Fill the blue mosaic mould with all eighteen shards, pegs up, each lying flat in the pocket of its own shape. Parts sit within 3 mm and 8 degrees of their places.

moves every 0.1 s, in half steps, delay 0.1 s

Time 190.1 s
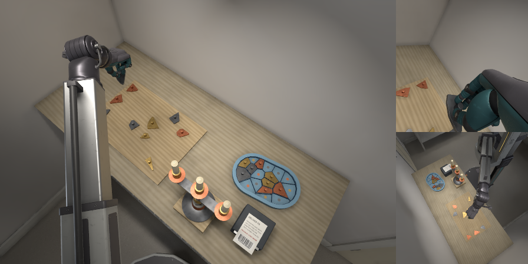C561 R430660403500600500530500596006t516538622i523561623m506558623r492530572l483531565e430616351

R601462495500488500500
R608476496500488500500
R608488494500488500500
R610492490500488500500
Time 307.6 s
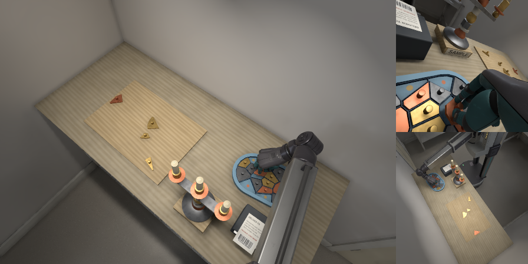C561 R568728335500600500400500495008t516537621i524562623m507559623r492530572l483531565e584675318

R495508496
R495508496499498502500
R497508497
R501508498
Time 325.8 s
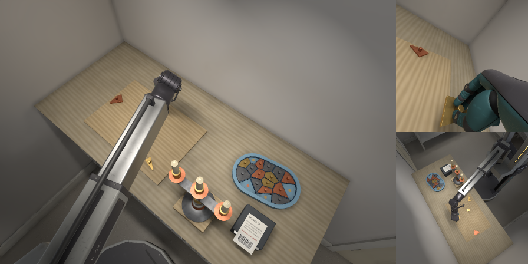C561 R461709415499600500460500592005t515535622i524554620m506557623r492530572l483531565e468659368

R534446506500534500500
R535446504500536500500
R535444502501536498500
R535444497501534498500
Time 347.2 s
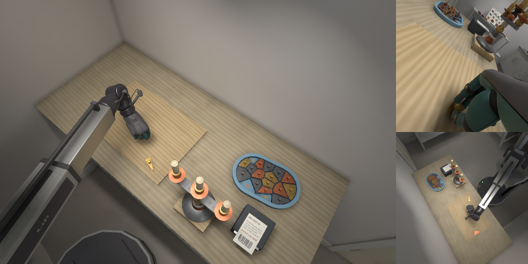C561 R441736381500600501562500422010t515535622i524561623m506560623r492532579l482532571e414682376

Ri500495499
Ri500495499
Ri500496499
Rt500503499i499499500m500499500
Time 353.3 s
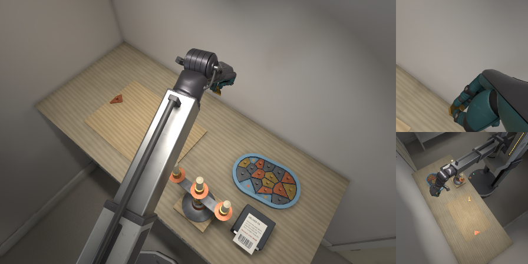C561 R520658384500600500563500578004t515537622i524553621m506560623r492530572l483531565e493615340

B524435501
B523437501
B522439501
B521443501
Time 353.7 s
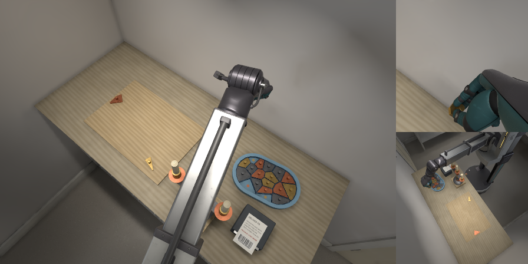C561 R544659372500600500562500578004t515537622i524553621m506560623r492530572l483531565e520615326

B520446501
B517452500
Rt501503499 B515458500
B513464501
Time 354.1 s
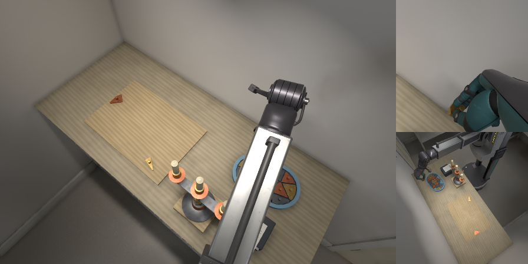C561 R566659361500600500562500578004t515537622i524553621m506560623r492530572l483531565e542615314

B511469501
B509477500
B506484500
B503491500
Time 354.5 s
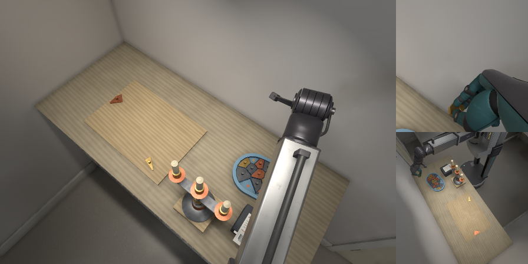C561 R580658354500600500562500578004t515537622i524553621m506560623r492530572l483531565e555615308

hold
hold
hold
hold
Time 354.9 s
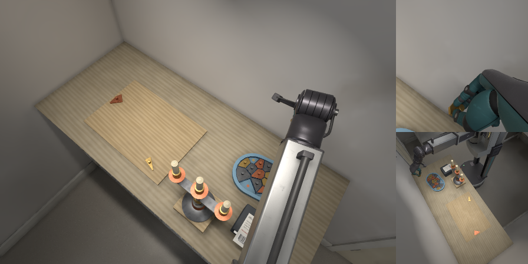C561 R581659353500600500562500578004t515537622i524553621m506560623r492530572l483531565e557615307

hold
R501508503500496500500
R499518508500488500500
R495536513500478500500
R492550516500472500500
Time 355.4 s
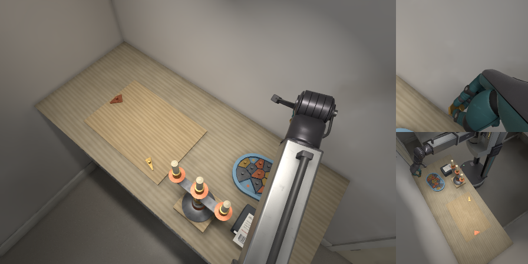C561 R580661354500600500559500581004t515537622i524553621m506560623r492530572l483531565e558617307

R490556518502468501500
R488560515501464503500
R487560512500464500500
R486560510500464500500t499503499
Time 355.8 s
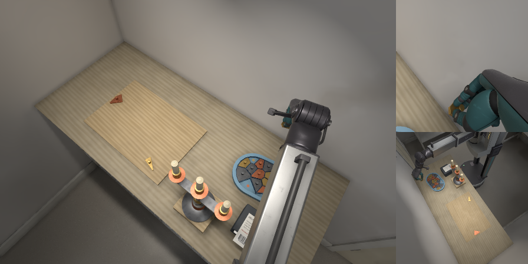C561 R577673358500600500537500593004t515537622i524553621m506560623r492530572l483531565e561627308

R483560505500464500500
R482560502502464501500
R484562498501464503500
R483562494499464502500
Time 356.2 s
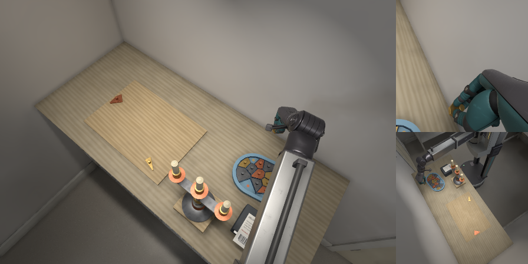C561 R573687360501600500510500599004t515537622i524553621m506560623r492530572l483531565e564639309

R484560490500464500500
R483562488500464500500
R483562483499464502500
R483564481499464502500
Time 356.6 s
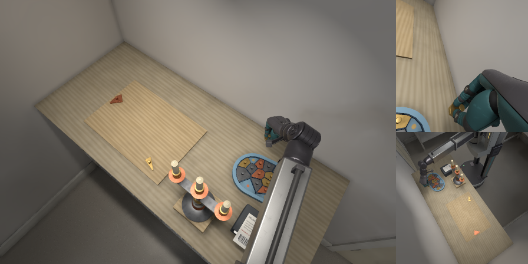C561 R569700358501600500482500598004t515537622i524553621m506560623r492530572l483531565e567651309

R484560479500464500500
R483562475500464500500
R486568474499468502500
R491572478499474502500
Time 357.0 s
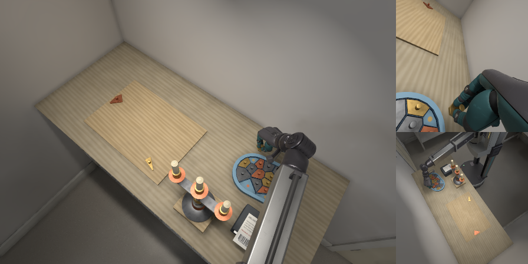C561 R565715353501600500456500590004t515537622i524553621m506560623r492530572l483531565e569663308

R496558488499486502500
R498536493500494500500
R501518496500498500500
R503508499
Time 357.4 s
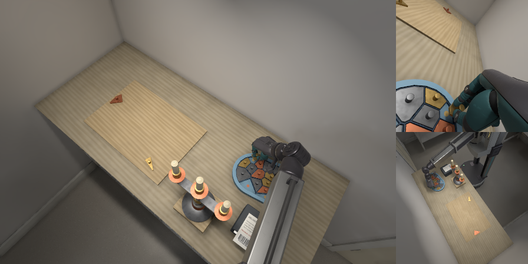C561 R563726350500600500445500583004t515537622i524553621m506560623r492530572l483531565e570674307

hold
hold
hold
R501502498
R498506499
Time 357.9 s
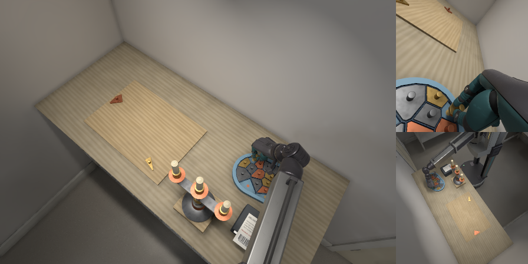C561 R563728350500600500444500583004t515537622i524553621m506560623r492530572l483531565e571675307

R496508499
R496508499500502500500
R498510499
R502510501
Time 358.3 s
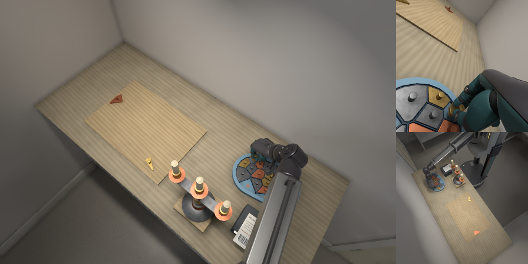C561 R562730350500600500445500583004t515537622i524553621m506560623r492530572l483531565e570677307

R503510499
R503510499
R503510499
R501510498
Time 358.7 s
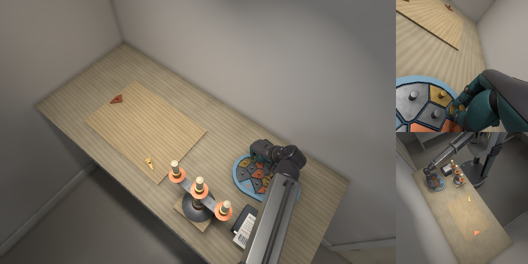C561 R562732350500600500445500584004t515537622i524553621m506560623r492530572l483531565e569679307

R501510498
R502510501
R502508501
hold
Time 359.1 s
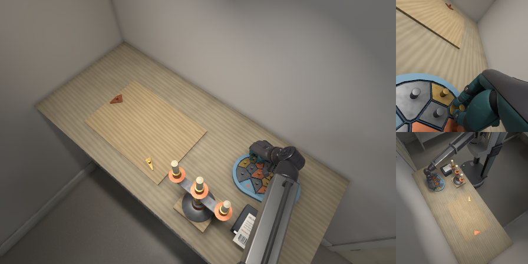C561 R562735350500600500445500584004t515537622i524553621m506560623r492530572l483531565e569681307

hold
Rt500502499m500498499
Rt500501500m500499500r500500499
Rt500499500i500501500m500501500r500500501l501500500
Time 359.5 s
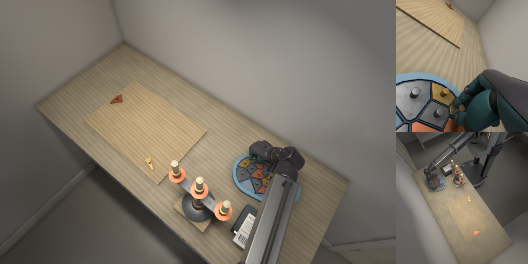C561 R562735350500600500445500584005t515536622i524553621m506559623r492530572l483531565e569681307

Rr499500500l499500500
Rt500499500i500502501m500502500r500500499l499500500
Rm500502500r500500499l501500500
Rt500497500i500504501m500505501l501500500
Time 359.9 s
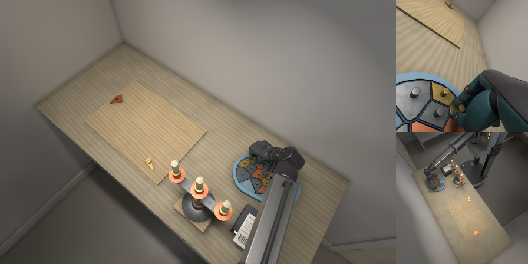C561 R562735350500600500445500584007t515535622i524554621m506560622r492530572l482530565e569681307

R503500499t500494500i500508502m500509501r500500502l501501502
Ri500510502m500510501r500501503
Rt500497500m501509500l500501505
Rm501506500r499501503
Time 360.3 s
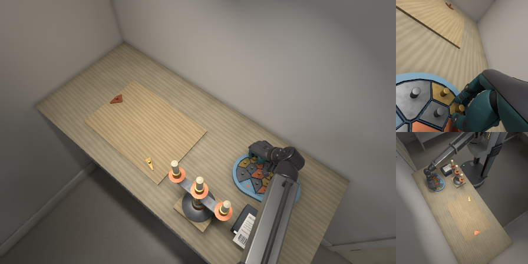C561 R562735350500600500445500584018t514530622i524561623m506566623r492530574l482531566e569681307

Ri500501500m501504500
R503496499r499500502l500501502
R503484499m500501501r500500501
R502466501m500497501
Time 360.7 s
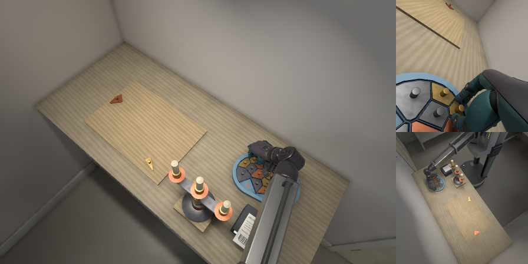C561 R562735350500600500445500584024t514529622i524565623m507572623r491531578l482532569e569681307

R499440502m500495500l500501501
R497418503m500494500
R493404508500502500500
R488400511500504500500
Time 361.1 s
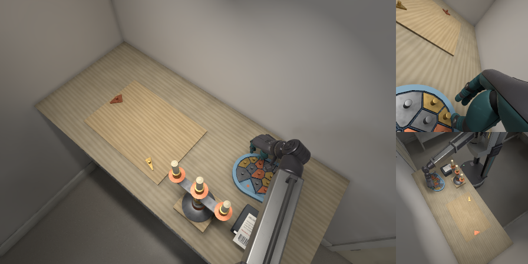C561 R562720351500600500445500584021t514529622i524565623m507566623r491531578l482532570e569671307

R485398512500506500500
R483400511
R480400510501504503500
R478400507499506502500
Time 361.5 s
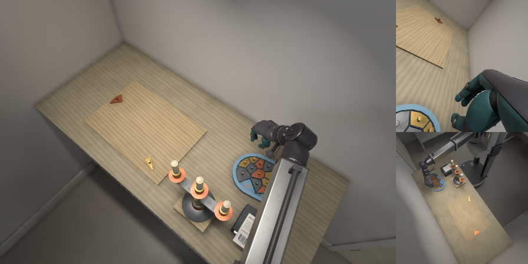C561 R558698354500600500448500586021t514529622i524565623m507565623r491531578l482533570e565651309

R475402506500508500500
R467406510500510500500
R454412516500512500500
R443424522500514500500
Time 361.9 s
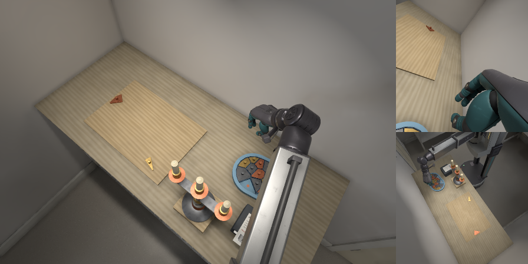C561 R551677356500600500454500589021t514529622i524565623m507565623r491531578l482533570e558632310

R429442532501518503500
R423460539501522503500
R415474542500524500500
R411486543500526500500
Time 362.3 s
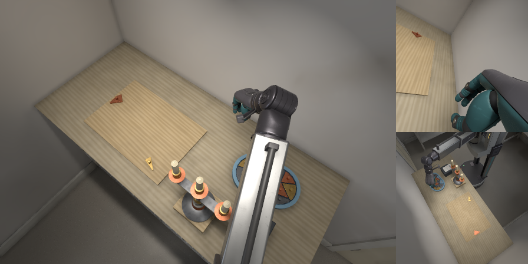C561 R536666362500600500466500594021t514529622i524565623m507565623r491531578l482533570e543621314

R408494540502526501500
R405496534502526501500
R405498530502526501500
R407500524500526500500
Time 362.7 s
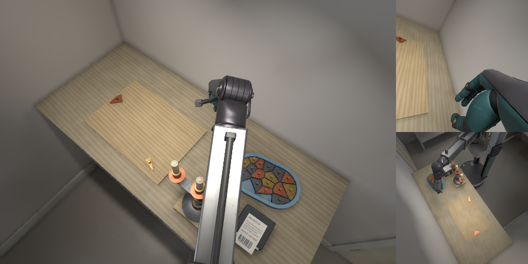C561 R513664372500600500488500599020t514529622i524565623m507565623r491531578l482533570e520619320

R407500518500526500500
R416498511502524501500
R439498504502516501500
R465498503500510500500
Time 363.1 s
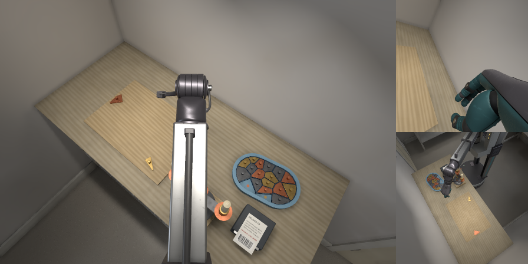C561 R493664375500600500507500600020t514529622i524565623m507565623r491531578l482533570e497619322

R487500502
hold
hold
hold
hold
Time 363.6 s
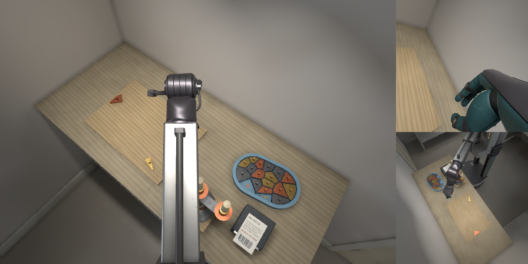C561 R490664375500600500510500599020t514529622i524565623m507565623r491531578l482533570e492619323

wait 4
B499503500
B498509500
B498516500
B497522500
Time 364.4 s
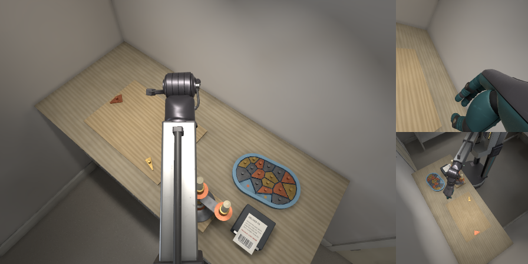C561 R488664377500600500510500600020t514529622i524565623m507565623r491531578l482533570e490619324

B495528500
B494533500
B493538500
B493542500
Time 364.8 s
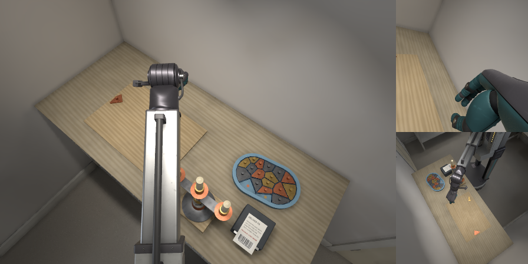C561 R477664385500600500510500600020t514529622i524565623m507565623r491531578l482533570e481619331

B492545500
B491549499
B491551499
R504498499 B491552500
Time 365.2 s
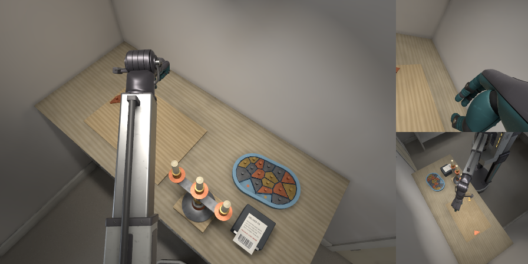C561 R461664398500600500510500599020t514529622i524565623m507565623r491531578l482533570e465619343

B491553500
B491552500
B491552500
B492550500
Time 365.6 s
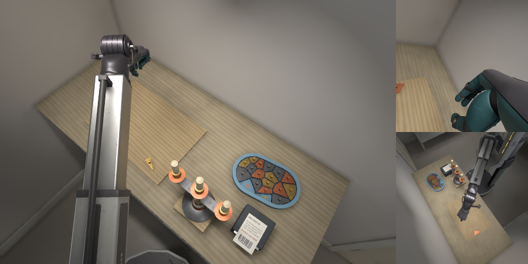C561 R444664410500600500510500599020t514529622i524565623m507565623r491531578l482533570e446619358

B492547500
B492543500
B493540500
B494536500
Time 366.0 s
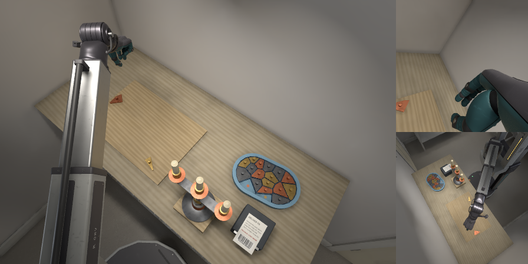C561 R425664424500600500510500599020t514529622i524565623m507565623r491531578l482533570e429619370

B495530499
B496524499
B496519500
B497513500
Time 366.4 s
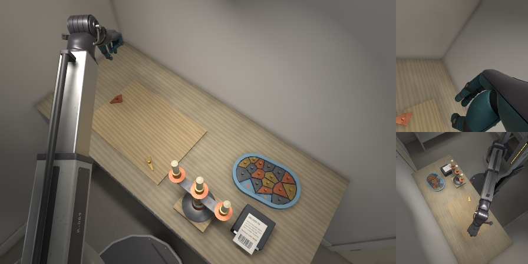C561 R416664432500600500510500599020t514529622i524565623m507565623r491531578l482533570e419619379

B499507500
R504500499
hold
hold
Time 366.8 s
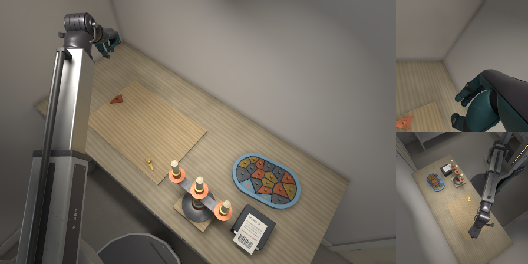C561 R414664434500600500510500599020t514529622i524565623m507565623r491531578l482533570e416619381

hold
R498514506500504500500
R497532509500510500500
R488560515500520500500
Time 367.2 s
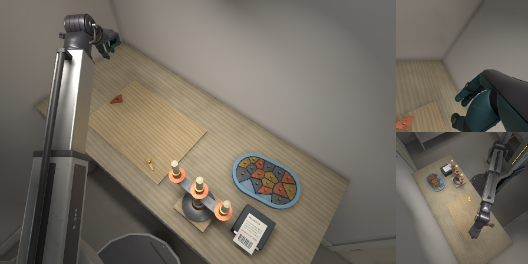C561 R413666434500600500513500599020t514529622i524565623m507565623r491531578l482533570e415620382

R481582519500528500500
R479596516500530500500
R476602513502532501500
R475604506500534500500
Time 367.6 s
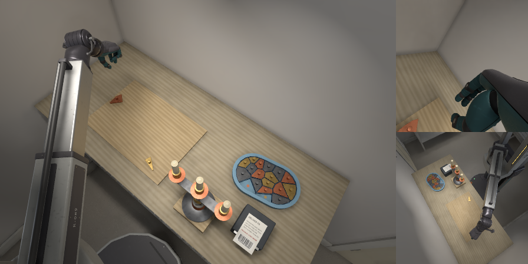C561 R409682438500600499530501595020t514529622i524565623m507565623r491531578l482533570e407635385

R475604500500534500500
R475602493500532500500
R472602488500532500500
R477600488500528500500
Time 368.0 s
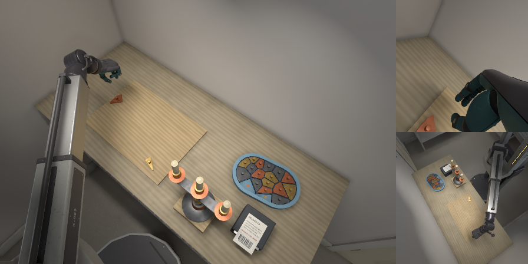C561 R403705438500600500553500585020t514529622i524565623m507565623r491531578l482533570e396655387

R483590488500520500500
R493566491500512500500
R498540495
R501520498
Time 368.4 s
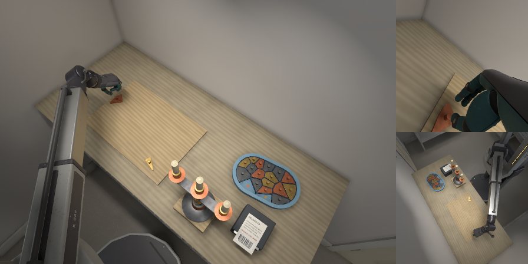C561 R399726435500600500567500575020t514529622i524565623m507565623r491531578l482533570e389672387

R502506501500500500500
R502500501
hold
hold
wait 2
